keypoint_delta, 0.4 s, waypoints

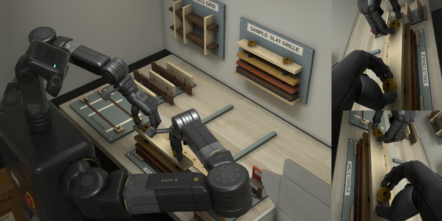R -20 1039 1142, 0 100 -1, -16 1 99, 36, tips 15 21 124, 24 72 125, 6 72 126, -10 41 63, -22 39 58. L -127 1039 1277, -1 100 0, -91 -1 41, 23, tips 15 -27 124, 23 -65 125, 6 -65 125, -10 -40 61, -21 -40 55. Base. Camera 2040, -3 61 80, 100 6 0

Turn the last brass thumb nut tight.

R499499500538501518465500487t500500500i500500500m500500500r500499502l501500501 L500500500526501509474501493t500488497i499504498m500505498r500499496l500499497 B500500500
